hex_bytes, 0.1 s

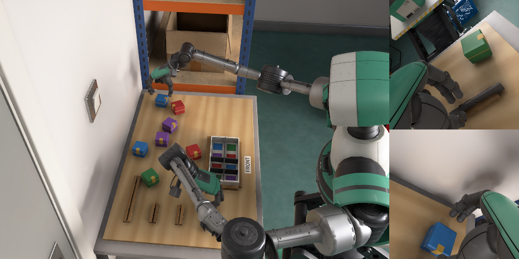R -128 945 1189, 0 100 -1, -96 1 27, 60, tips 15 10 124, 24 84 125, 6 84 125, -10 40 66, -22 39 59. L 46 972 670, -1 100 0, -100 -1 8, 18, tips 15 -30 124, 24 -63 125, 7 -63 126, -10 -40 66, -21 -39 59. Base. Camera 1016, 1 70 72, 100 -1 0

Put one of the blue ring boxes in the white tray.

8008008008008008006198008008008008008008008008008008008008008008008037FC825800800800E188017EF80D80081880080081F801800800800800800800800800800
